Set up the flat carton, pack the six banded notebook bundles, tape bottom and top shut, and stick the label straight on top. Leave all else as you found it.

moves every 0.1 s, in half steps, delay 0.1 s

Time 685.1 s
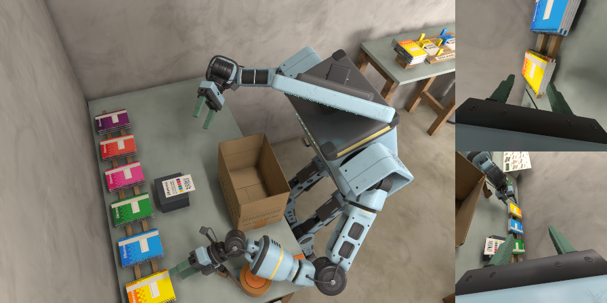C552 R481711446468529410462409484070e507750550 L464777339415541467538591515066e584769337

hold
R500502500
L491524494
L476556485
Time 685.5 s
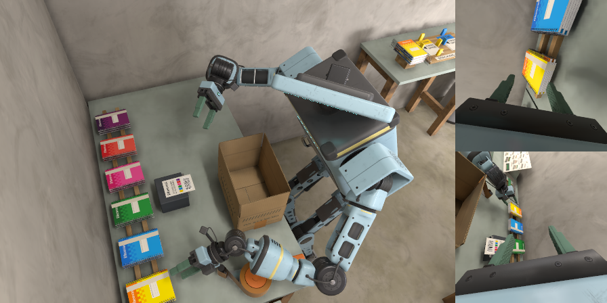C552 R481711446468529410462409484070e507750550 L464777339415540466537591515066e584770338

L469570482
L467560483498502500500
L470540486
L472518488
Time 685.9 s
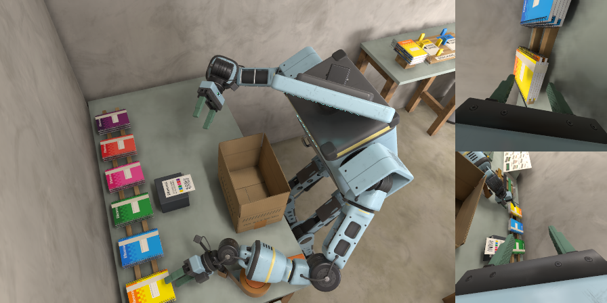C552 R481711446468529410462409484070e507750550 L458789336415541466538591515066e581772342

L471510490
L468510488
L476504489
L485496493
